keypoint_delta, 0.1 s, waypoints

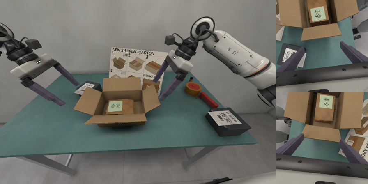R 99 279 353, -41 91 -2, -5 -1 100, 128. L -326 286 330, 41 91 2, 5 0 -100, 128. Base. Camera 1284, 0 65 76, 100 0 0

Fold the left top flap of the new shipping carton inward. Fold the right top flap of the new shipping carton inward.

R533517503500499498499502498 L503512500500499500501499500
